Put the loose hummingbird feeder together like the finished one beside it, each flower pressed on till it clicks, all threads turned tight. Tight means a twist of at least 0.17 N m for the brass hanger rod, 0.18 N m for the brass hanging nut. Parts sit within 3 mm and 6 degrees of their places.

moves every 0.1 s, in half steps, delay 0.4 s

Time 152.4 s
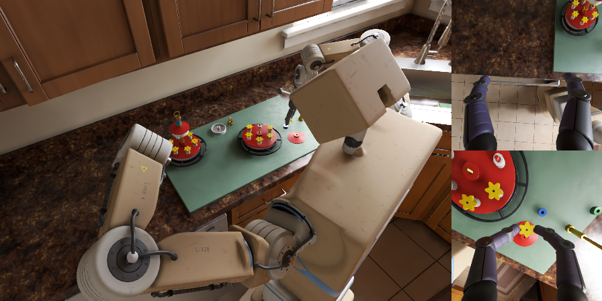C545 R550702504485599507542500591023t500480646i500520647e610617492 L430654376472588538581500559126t500575646i500426647e456597296

R455518502501482503500t500507498i500489496
R485514503501492503500t500506498i500491497
Rt500505499i500492498
hold
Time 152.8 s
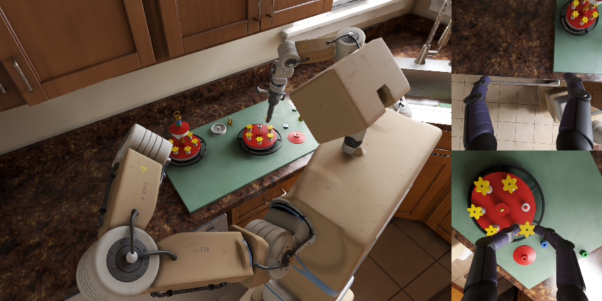C545 R531700505484599503518500598023t500480646i500520647e594616490 L430654376472588538581500559126t500575646i500426647e456597296

R504498498
R501500498
R503510499
R503522502501502498500
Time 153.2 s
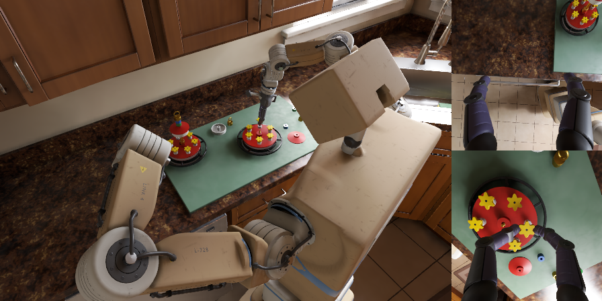C545 R525702505482598502509500600023t500480646i500519647e588618489 L430654376472588538581500559126t500575646i500426647e456597296

R503524502
R502518501500500500500
R503508499
hold
